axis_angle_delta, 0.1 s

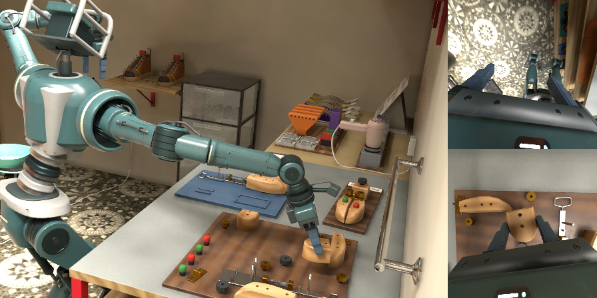R 260 -838 95, 27 -32 -91, -75 -66 1, 57. L 301 288 316, 0 0 -100, 0 -100 0, 110. Base. Camera -756 -1481 728, 68 66 -32, 72 -69 7

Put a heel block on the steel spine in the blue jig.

right position: 1.6 4.3 3.0; rotation: 0.06 -0.08 -0.99 1.4; gripper: 4.6
left position: 0.0 0.0 0.0
